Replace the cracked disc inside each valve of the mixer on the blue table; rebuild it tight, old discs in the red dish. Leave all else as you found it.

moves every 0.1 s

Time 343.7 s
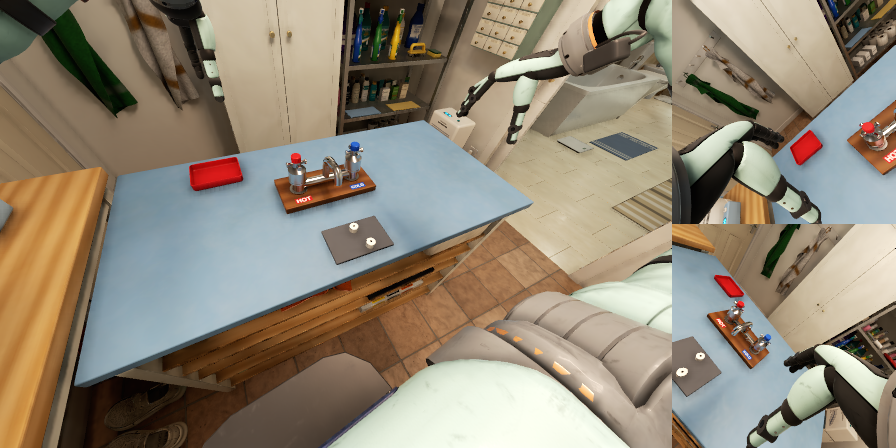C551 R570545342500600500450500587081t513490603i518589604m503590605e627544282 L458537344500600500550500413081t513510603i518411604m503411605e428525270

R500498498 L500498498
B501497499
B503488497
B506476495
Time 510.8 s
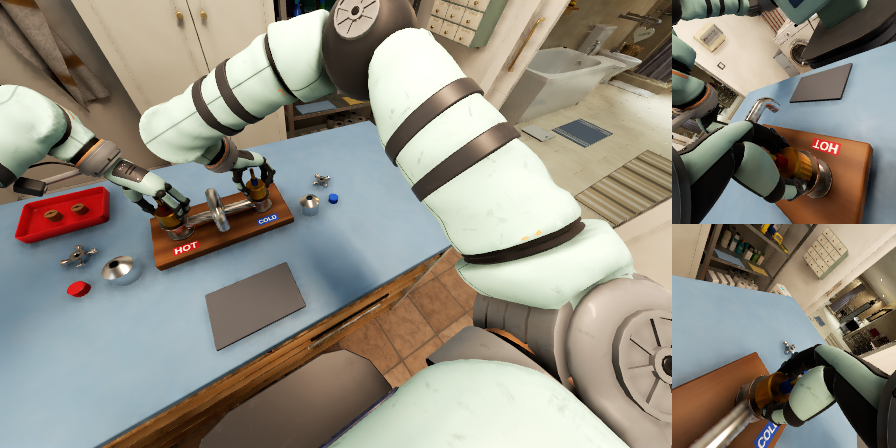C552 R465596345501600500571500570035t512515604i520562605m505562605e514518315 L426596322501600500400501501035t513484604i520437605m505437605e399554253

R501499499 L501497499
R501499499501500500500
hold
R501499499500500500500
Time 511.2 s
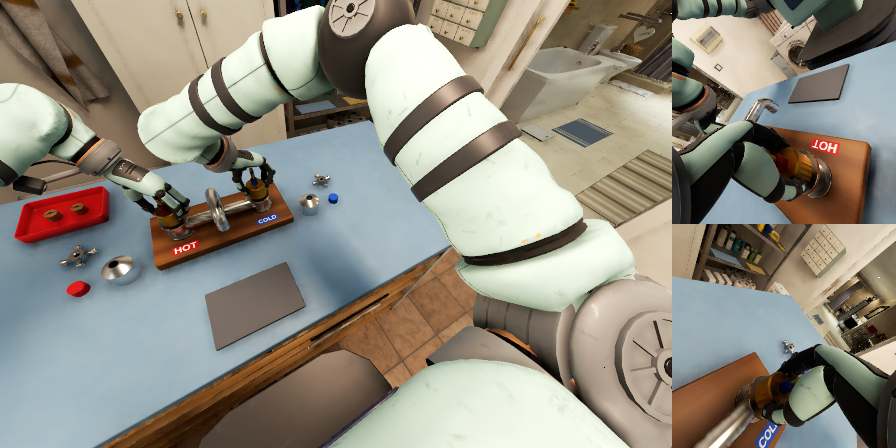C552 R465596345500600500572499569035t512515604i520562605m505562605e513518314 L426596322500600500400500502035t513484604i520437605m505437605e399554253

Rt502512498i499494499m500495499 Lt500490498i499508499m500507498
Rt501504500i500498500m500498500 Lt500496500i500503500m500502500
Rt500499500i500501500m500501500 Lt500501500i500499500m500499500e504505503
R501499499500499500500t500499500i500501500m500501500 L501498499500499500500t500501500i500499500m500499500
R501499499500496500500t500498500i500502500m500502500 L501498499499496500500t500502500i500498500m500498500
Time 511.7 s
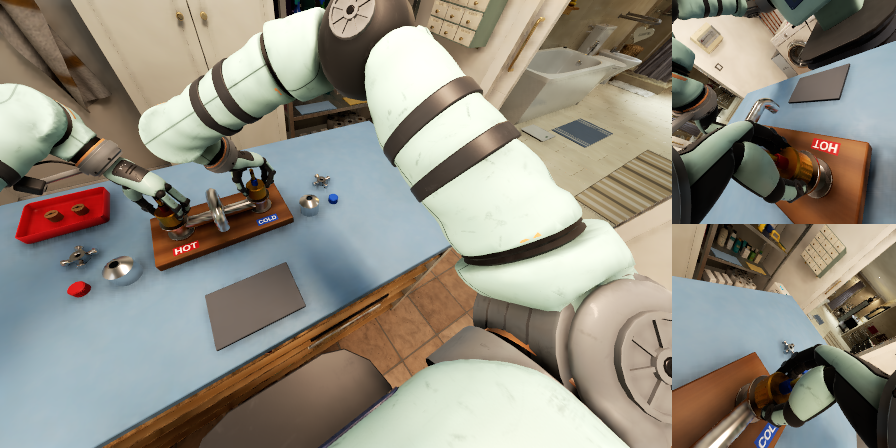C552 R465596345501600500571500570038t512513605i520564605m505564606e513518314 L425596322500600500400500501038t513486604i520435606m505436606e399555253

R501499499500483500500t500498500i500502500m500502500 L501498499499482500500t500502500i500498500m500498500e490507489
R501499500500467500500t500495500i500505500m500506500 L501499499500467501500t500505500i500495500m500494500
R501498499500456500500 L501499498501456501500m500495500
R501497499500450501500t501498500 L501497498501450500500t500503500
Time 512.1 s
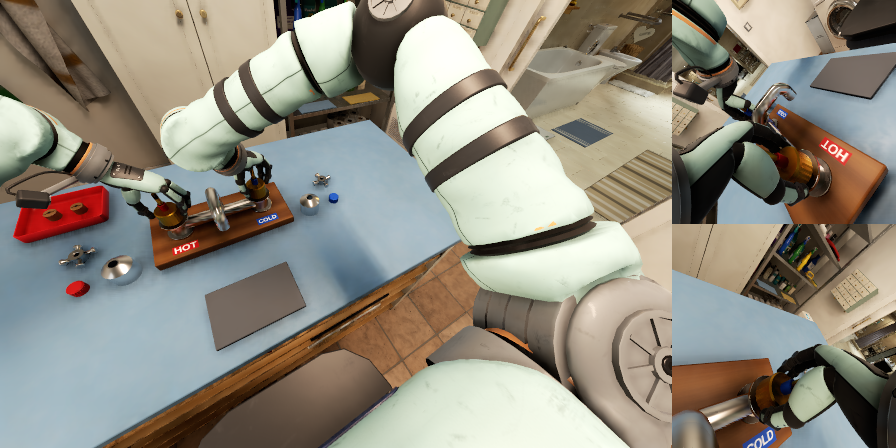C552 R465596344501600500534499594046t512510605i520568605m505569606e523516319 L426596322499600499410499457047t512490604i520431606m505431606e391556243

R502498499499448501500 L501498499501448500500
R502499499499448500500 L502499500501448500500
R502499500500447500500 L502499500500448499500m500500499
R502499501500448501500 L501498499500448499500
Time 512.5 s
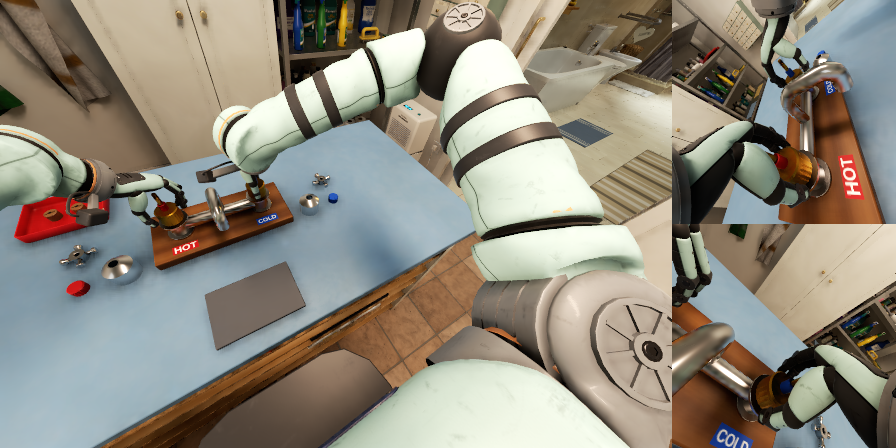C552 R465595344501600500455500589048t512509605i520569605m505570606e544523329 L426596322500600499468499405049t512491604i520430606m505430606e385548235

R501499500499449501500 L501498499501448500500
R501499500499449500500 L501498500501449501500
R501499500499451500500 L500498500500450501500
R500499501499453501500e510531506 L500498500500451500500
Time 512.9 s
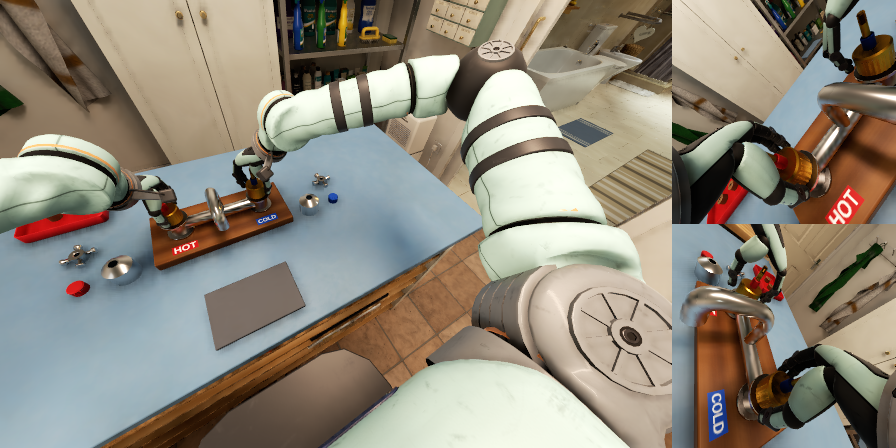C552 R465596344502600501405502533048t513509605i520569605m505570606e557530331 L426596322500600499543499410049t512491604i520430606m505430605e390541242

R500499501499451501500 L500498500500450501500
R501499500499448501500 L501498499500448501500e537473535
R500498499499447501500 L501498499500447501500
R500498498499447500500 L500498499499447501500
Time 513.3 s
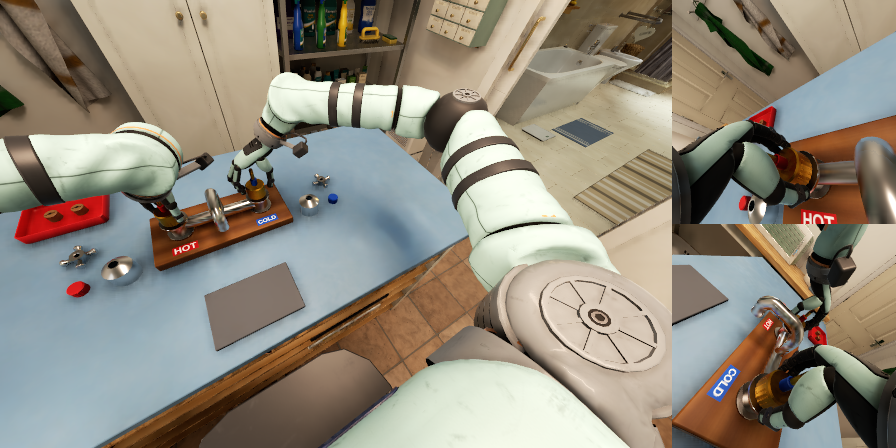C552 R465596345501600500410501457048t513509605i520569605m505570606e553546333 L425596322500600500594500467049t512491604i520430606m505430605e404531256

R499498497500453500500 L501499498498454500500e549477528
R498498498500461500500e458519493 L501498497499462500500e556467522
R500498498501476500500 L500495498501475501500e543475513
R501500498501491500500 L500495500501490501500e519493506
